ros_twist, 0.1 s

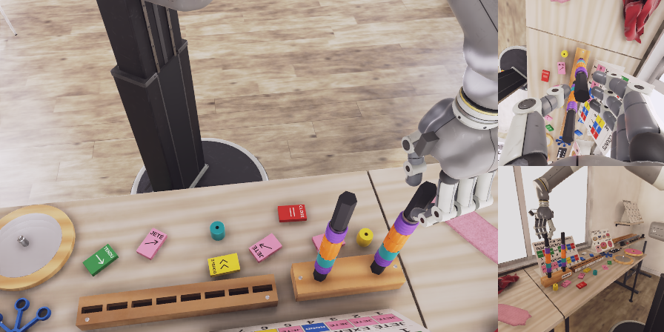R 701 -298 364, 0 0 -100, 71 -70 0, 37, tips 0 -31 176, 30 28 178, 0 29 178, -30 29 178. Base. Camera 608 -735 896, -27 53 -80, 89 46 0

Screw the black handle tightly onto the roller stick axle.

twist: {linear: {x: 0.006, y: 0.002, z: 0.002}, angular: {x: 0.00, y: -0.01, z: 1.92}}
gripper: {position: 0.037}
thumb: {thumb_x: 0.000, thumb_y: 0.000, thumb_z: 0.000}
index: {index_x: 0.000, index_y: 0.000, index_z: 0.000}
middle: {middle_x: 0.000, middle_y: 0.000, middle_z: 0.000}
ring: {ring_x: 0.000, ring_y: 0.000, ring_z: 0.000}
cmd_vel: {linear: {x: 0.000, y: 0.000}, angular: {z: 0.00}}
